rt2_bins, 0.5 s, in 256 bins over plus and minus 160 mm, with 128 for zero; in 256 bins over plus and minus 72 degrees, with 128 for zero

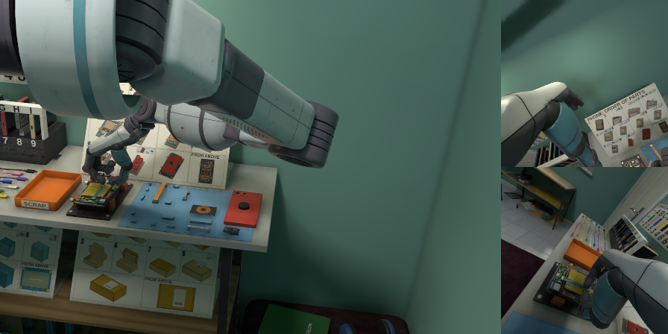R 614 -28 50, 1 -1 -100, 21 98 0, 0, tips 24 43 133, 27 73 135, 9 54 93. L 726 -4 509, 0 0 -100, -100 0 0, 119, tips 22 14 152, 30 -130 154, 6 -130 154. Camera -634 -375 707, 91 -1 -42, 2 -100 7

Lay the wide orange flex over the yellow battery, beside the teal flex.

0 148 106 128 128 128 128 249 128 126 128 128 130 128 128 128 128 128 128 128 128 128 128 0 128 128 128 128 128 128 128 128 128
